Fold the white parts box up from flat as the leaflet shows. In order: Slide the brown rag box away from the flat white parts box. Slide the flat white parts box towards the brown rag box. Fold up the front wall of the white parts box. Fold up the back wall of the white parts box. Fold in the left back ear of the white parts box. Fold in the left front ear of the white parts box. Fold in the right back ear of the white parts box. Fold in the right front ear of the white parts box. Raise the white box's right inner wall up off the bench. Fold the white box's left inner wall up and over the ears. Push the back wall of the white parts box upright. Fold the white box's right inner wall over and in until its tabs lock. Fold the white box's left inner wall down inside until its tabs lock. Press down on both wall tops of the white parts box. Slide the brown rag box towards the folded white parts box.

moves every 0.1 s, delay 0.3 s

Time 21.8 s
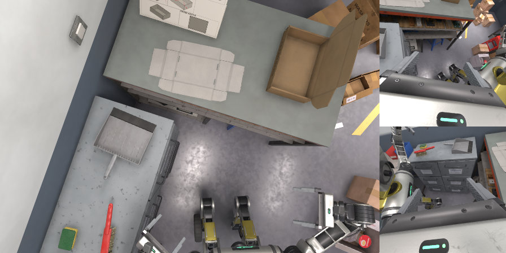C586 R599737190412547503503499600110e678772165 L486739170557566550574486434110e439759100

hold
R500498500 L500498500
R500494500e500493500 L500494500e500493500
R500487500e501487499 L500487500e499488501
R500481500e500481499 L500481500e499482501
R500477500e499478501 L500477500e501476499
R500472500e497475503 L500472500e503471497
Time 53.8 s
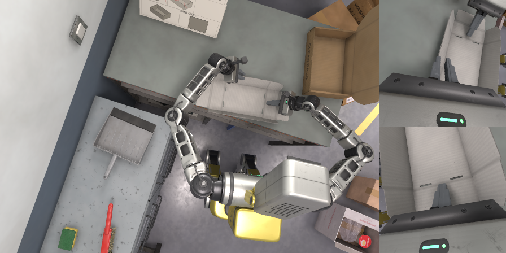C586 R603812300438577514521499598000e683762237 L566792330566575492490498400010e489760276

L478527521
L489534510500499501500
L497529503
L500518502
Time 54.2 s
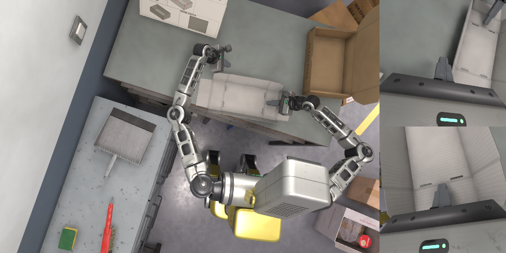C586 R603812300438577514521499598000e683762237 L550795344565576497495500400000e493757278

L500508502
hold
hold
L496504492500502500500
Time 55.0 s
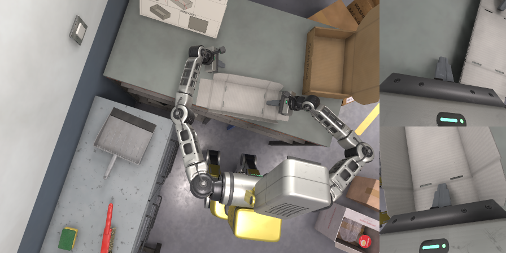C586 R603812300438577514521499598000e683762237 L546807345564577497495500400000e494761277

L498491473499504500500
L507489474499504500500
L515490475499504500500
L523493480
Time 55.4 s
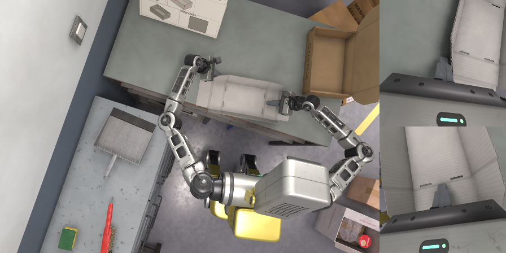C586 R603812300438577514521499598000e683762237 L542808333564577493488500401000e480765270

L527496487500502500500
L528500494
L526500500
L516491502
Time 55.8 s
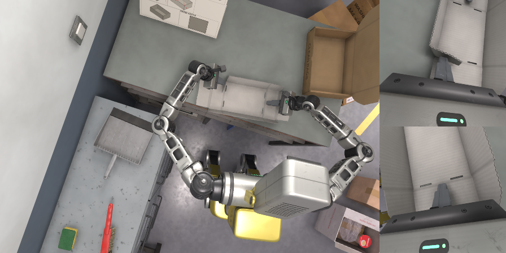C586 R603812300438577514521499598000e683762237 L547803322563577490484500401000e475765267

L504479500
L495470491
L489469481
L482482469
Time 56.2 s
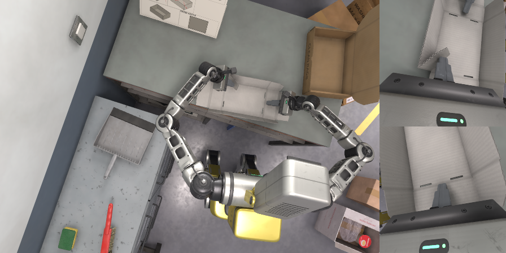C586 R603812300438577514521499598000e683762237 L557801320563577489482500402000e479765270

L477497460
L474505456
L474505455
L475506454
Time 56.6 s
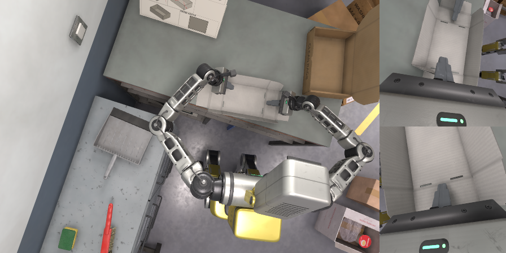C586 R603812300438577514521499598000e683762237 L553789312563577489482501402000e471761265

L475507456
L477516461
L481526470
L488536486
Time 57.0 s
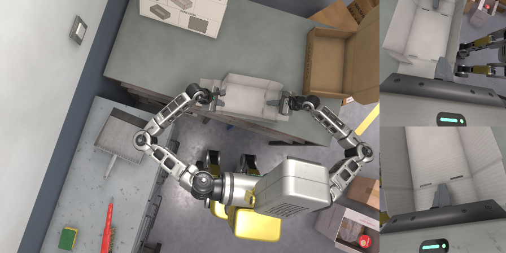C586 R603812300438577514521499598000e683762237 L541791291563577490483501402000e454759249

L494539503
L499530519e507511511
L502515528
L505500531
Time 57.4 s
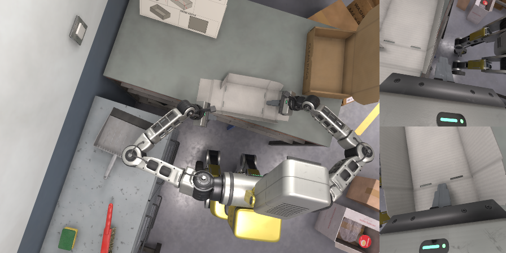C586 R603812300438577514521499598000e683762237 L533801278563577489483501402000e446755235

L509491530
L516487527500500500500
L523488521
L529492513
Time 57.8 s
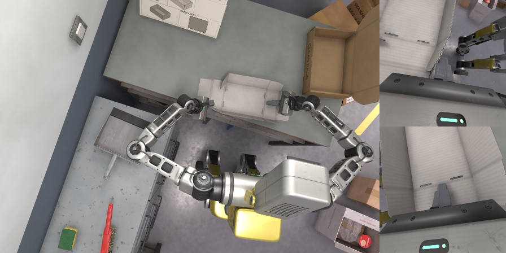C586 R603812300438577514521499598000e683762237 L534808288563577489482500402000e450760242

L531496506
L529500499
L524500494
L514492495500500501500
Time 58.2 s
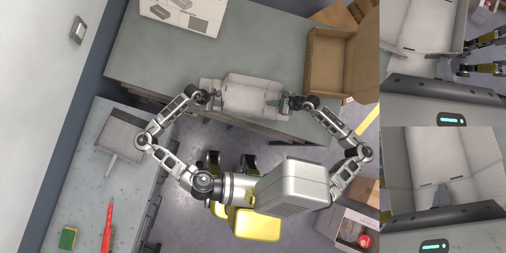C586 R603812300438577514521499598000e683762237 L543803296563577488482500402000e457763252

R502516497 L507482500500500503500
R502506497 L511477507501500504500
R502492498498499498500 L521479512501500505500
R502471499 L532492516501500506500
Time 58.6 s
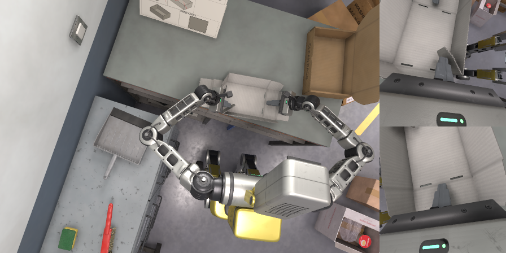C586 R603812300438577514521499598000e683762237 L552801294563577489482500402000e462764256

R502453505500499500500 L538508518501500506500
R507459519500499501500 L534524517501500505500
R513474535 L526535513
R516487545500499501500 L514537507500499501500
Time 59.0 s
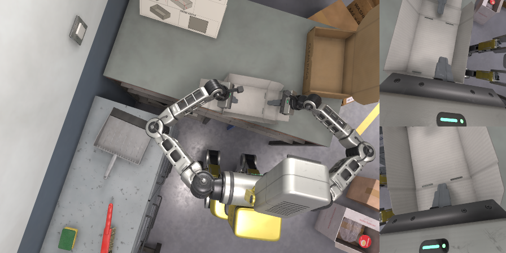C586 R603806299439578513520500598000e683760237 L561793299556582490482500402000e471762265

R517495549 L504534502
R517504548501499501500 L500525501501500500500
R516512544 L499517500
R511526528 L500513500
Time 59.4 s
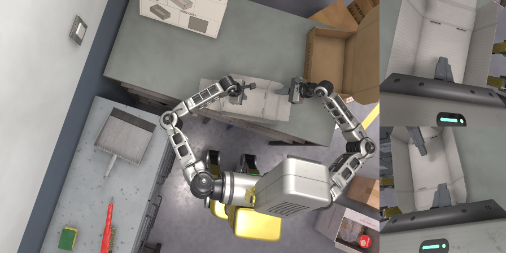C586 R608793313438577512519500598000e679756244 L572806305552585490482499402000e483766271

R505535511500500500500 L499517499
R502530503 L499518499
R501518502
R500508502
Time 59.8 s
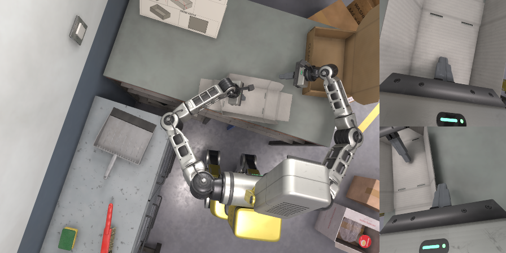C586 R614798330436576511518500598000e667757254 L573812305553584491482501402000e483769270

hold
hold
hold
hold
